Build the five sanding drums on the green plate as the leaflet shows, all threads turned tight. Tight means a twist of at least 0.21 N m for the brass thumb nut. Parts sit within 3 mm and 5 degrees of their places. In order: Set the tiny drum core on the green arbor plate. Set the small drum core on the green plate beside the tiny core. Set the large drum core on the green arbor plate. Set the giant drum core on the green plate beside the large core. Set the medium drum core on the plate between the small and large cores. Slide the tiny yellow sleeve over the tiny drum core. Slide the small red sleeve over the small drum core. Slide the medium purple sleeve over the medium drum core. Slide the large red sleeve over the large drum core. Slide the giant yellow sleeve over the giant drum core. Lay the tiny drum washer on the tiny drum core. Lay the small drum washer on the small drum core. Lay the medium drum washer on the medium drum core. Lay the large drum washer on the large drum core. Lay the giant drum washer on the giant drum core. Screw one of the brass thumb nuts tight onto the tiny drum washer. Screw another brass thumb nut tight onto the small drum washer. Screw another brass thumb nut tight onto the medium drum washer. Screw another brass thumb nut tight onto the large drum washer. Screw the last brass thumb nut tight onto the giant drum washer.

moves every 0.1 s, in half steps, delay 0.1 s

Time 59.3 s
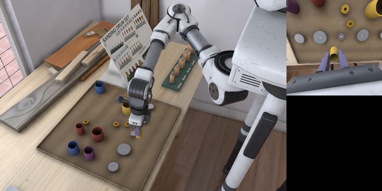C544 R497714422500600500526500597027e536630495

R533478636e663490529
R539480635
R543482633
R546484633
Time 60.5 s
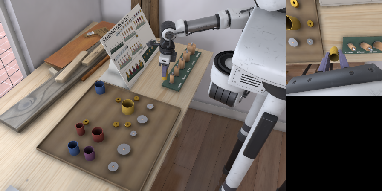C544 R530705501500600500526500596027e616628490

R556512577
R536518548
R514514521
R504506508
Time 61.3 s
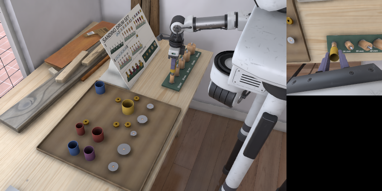C544 R540709516501600500526500597027e623631487

R500538500
R500528500
R500528500e498520506
R498536499e497524508
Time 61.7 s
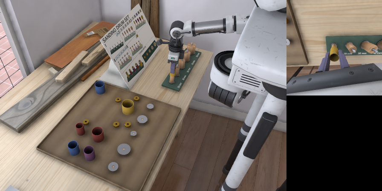C544 R540716515501600500526500597027e623635488

R500544500e497526508
R500546500e494526508
R500538500e495522506
R500528500
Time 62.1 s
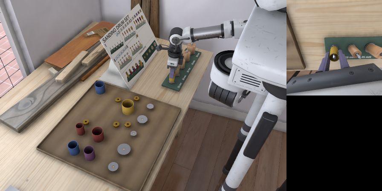C544 R540725515501600500526500597027e622640489

R500514500
hold
hold
R500502500500500500513
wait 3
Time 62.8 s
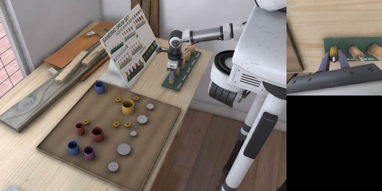C544 R540727516501600500526500596027e622641490

hold
hold
R500484500
R498460499
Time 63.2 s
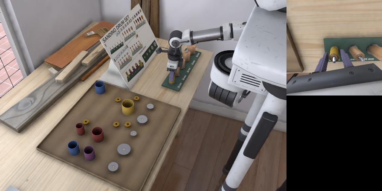C544 R540727515501600500526500596040e622641489

R479436491
R446422478
R412426464500500500508
R390442452498502499500
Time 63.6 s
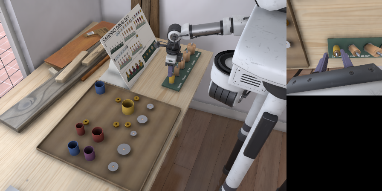C544 R536715514501600500526499596040e620635490

R382460443498504499500
R379472438500504500500
R378480435500504500500
R379486430500504500500
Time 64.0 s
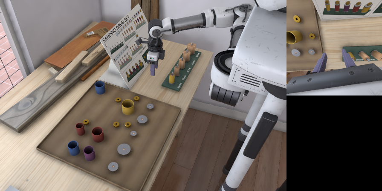C544 R509705501501600500529499596048e594629500

R382492427500504500500
R384496421500504500500
R386498418499504502500
R389502415500504503500e377510495
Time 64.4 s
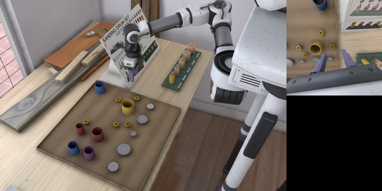C544 R488704488502600500531499595048e574629503

R392506415500504503500e376514486
R395510410500504500500e373514477
R398514407500504500500e375516468
R401518402502504501500
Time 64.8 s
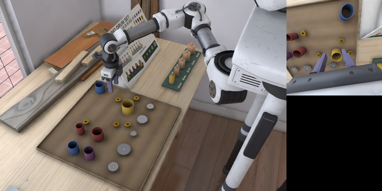C544 R465705470501600500534499594048e549631500

R404522402500504503500
R408526400499504502500
R414536402499504502500
R422546405
